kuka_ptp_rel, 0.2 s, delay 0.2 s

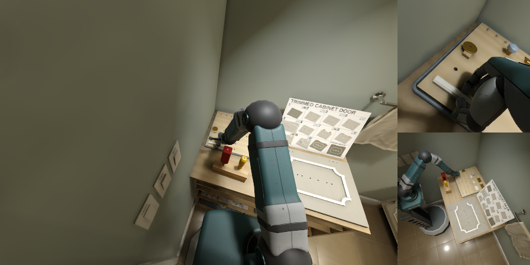R joints -22 54 104 -9 25, 578 235 16, -14 22 -97, 99 3 -13, 3, tips 18 33 106, 18 58 108, 6 43 69. Torso joints 691. Base. Camera 13 194 837, 60 18 -78, 28 -96 0

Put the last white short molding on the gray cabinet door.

PTP_REL {A1 -0.03, A2 -0.60, A3 0.29, A4 0.29, A5 0.02}
GRIP(0.0)
SET_middle({middle_x 0.0, middle_y 0.0, middle_z -1.9})
